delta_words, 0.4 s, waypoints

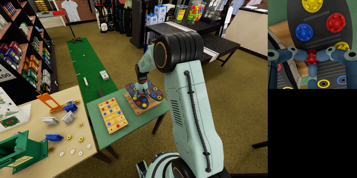R 58 641 488, 3 100 -6, -95 4 30, 19, tips 0 -19 132, 14 8 132, -15 9 132. Base. Camera 773, 0 76 65, 100 0 0

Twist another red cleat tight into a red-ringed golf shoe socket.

R left 1 up 4 away 1 tipaway 1 cw 51 tipright 3 close 15t500507495i490495493m511493492 B500500500
